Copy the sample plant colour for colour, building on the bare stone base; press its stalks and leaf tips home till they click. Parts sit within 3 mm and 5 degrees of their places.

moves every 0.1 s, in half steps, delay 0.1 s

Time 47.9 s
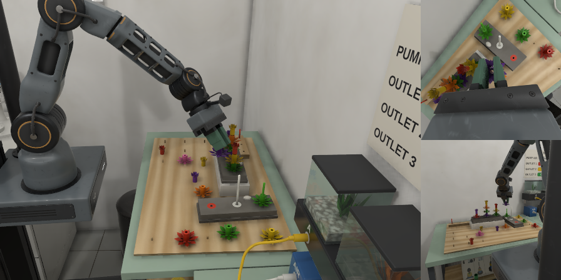C528 R517611449554577466446500416013e422523453

R512514470499508498500
R507508484
hold
R502502499
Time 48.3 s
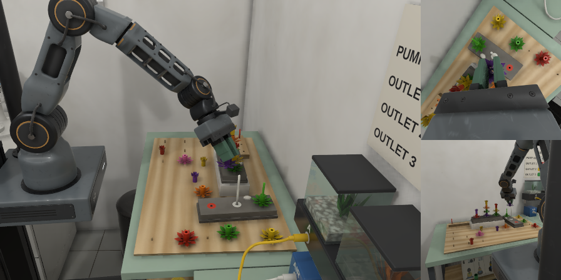C528 R521613441551577462440500420013e427525452

hold
hold
hold
R514500489
R531502477
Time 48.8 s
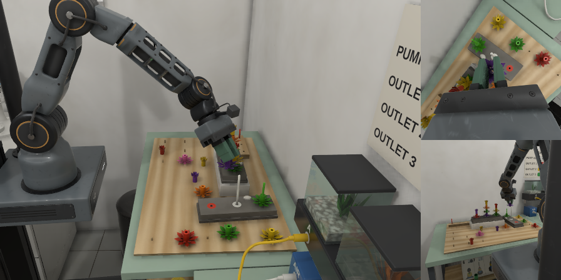C528 R522614441552577462440500420013e427526452

R539506472
R534508475
R522508482
R511508491
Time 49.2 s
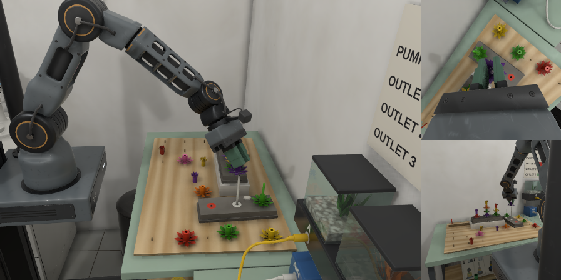C528 R529615435551577462440500420013e433529450

R503506498
R500508500
R500512500
R500512500
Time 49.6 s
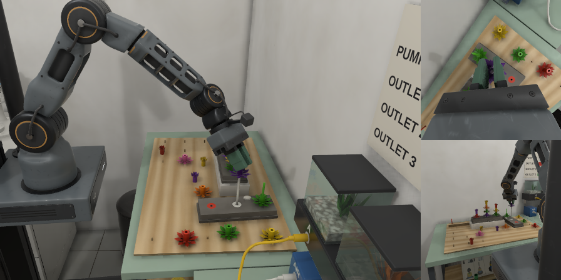C528 R530617435552577462440500420013e435529450

R500508500
hold
hold
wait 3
R500520500
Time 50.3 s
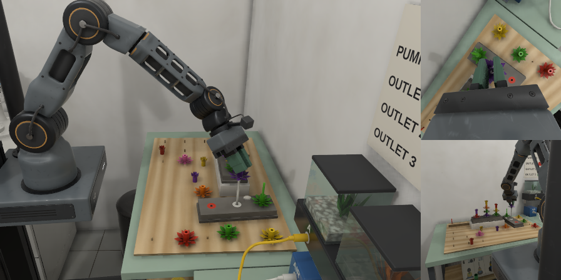C528 R530618435552577462440500420013e435530450

R500542500
R500566500
R500576500
R500574500
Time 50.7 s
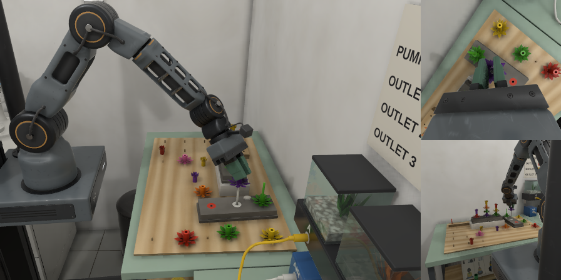C528 R530626435551577461440500420013e439532450

R500562500
R500546500
R500530500500500500510
R500516500
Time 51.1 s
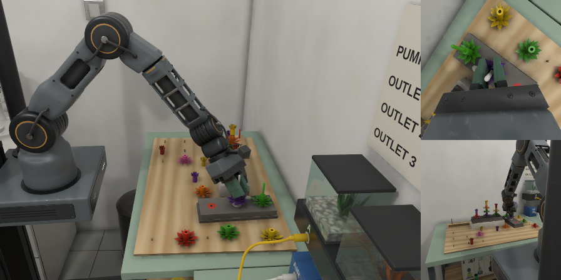C528 R529639435551577462440500420013e446538451

hold
hold
hold
R500498500
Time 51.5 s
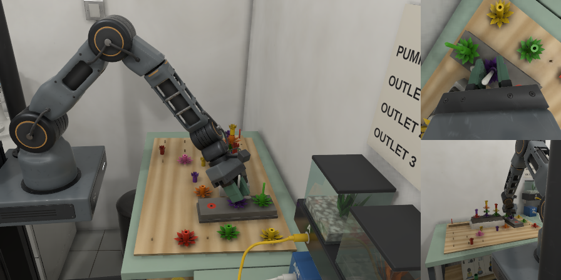C528 R529641435551577462440500420023e447539451

hold
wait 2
R500484500
R502468499501498502519
R508450490503496505500
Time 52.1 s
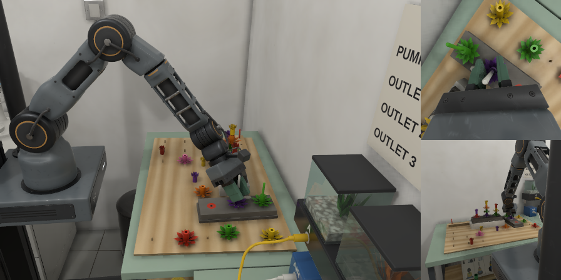C528 R530640435551577462440500420023e447538451

R516442476505496509500
R532452455508494514500
R545474438511492519500
R553498429512490521500
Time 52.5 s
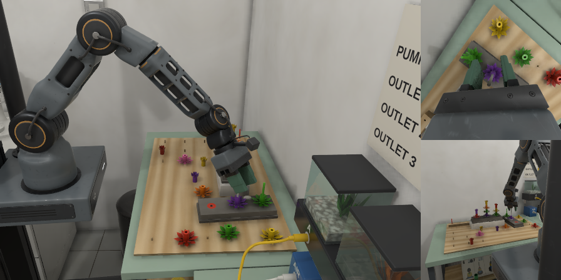C528 R533629430548581466443499418042e443535447

R553516429513488522500
R546536437512486521500
R539550451513486518500
R521554473510490513500
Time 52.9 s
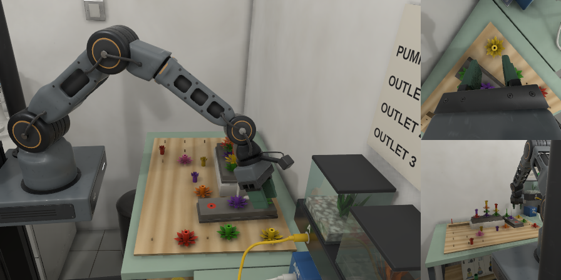C528 R544632416537590477449499414042e452545438

R508546490506492506500
R502526499501496502500
R500510500
hold
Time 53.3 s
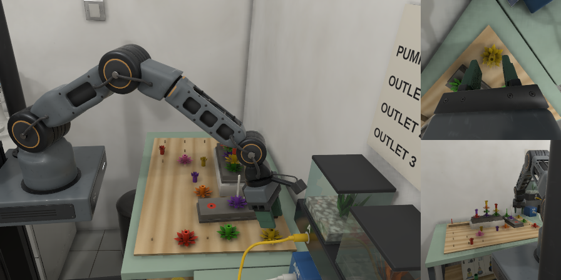C528 R547641412532593484454500411042e458553435

hold
hold
R512514493500500500480
R524530486
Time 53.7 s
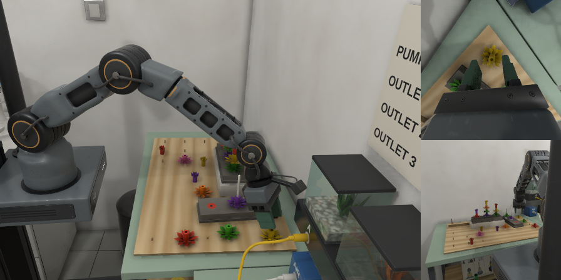C528 R547641412532593483454500411042e458553435

R521538488
R509532495
R500518500
hold
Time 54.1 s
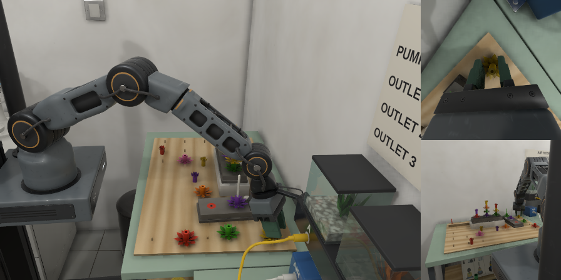C528 R550649410532593484454500411024e462560433

hold
R500498500500500500478
hold
hold
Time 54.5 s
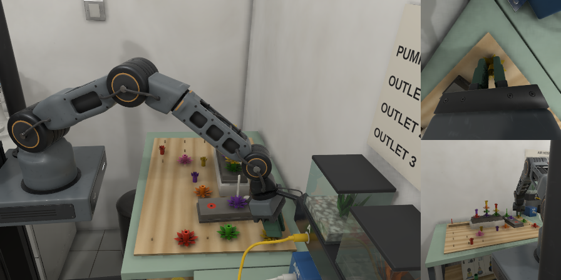C528 R550649410532593483454500411014e462560433

hold
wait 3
R500484500
R498462501
R494438510
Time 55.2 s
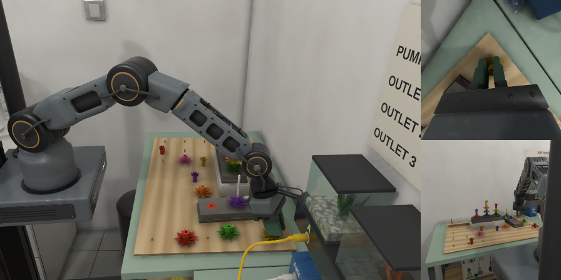C528 R550647410532593483454500411013e462559433

R491422524500502500500
R486416543
R481418558
R478424569
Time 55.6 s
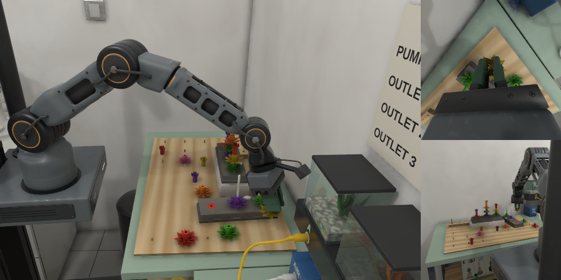C528 R548631417532593483453500412013e456550436

R476434577500498500500
R475458583501496502500
R473482584501494502500
R480506568501494502500
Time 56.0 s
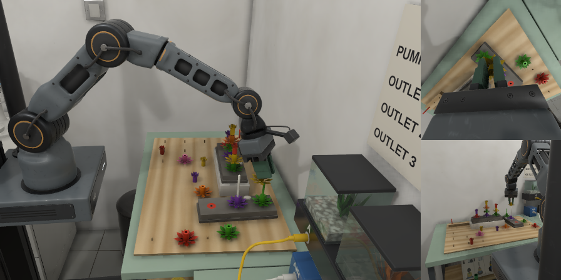C528 R543619433532593484455500411013e449541444

R485518546500496500500
R494518525
R497510511500498500500
R498504504
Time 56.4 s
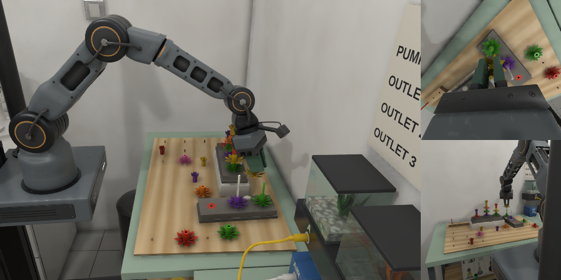C528 R540622442533593484457500410013e447539448

hold
hold
hold
hold
R515500494
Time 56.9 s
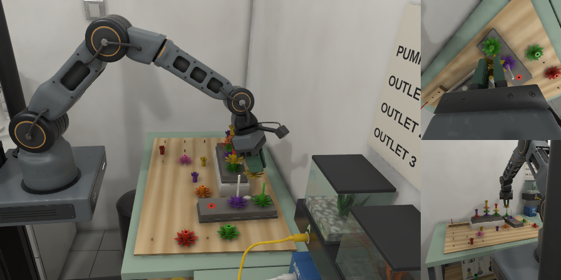C528 R540622442533593485458500409013e447539448

R530502487
R535506484
R530508484
R518508491
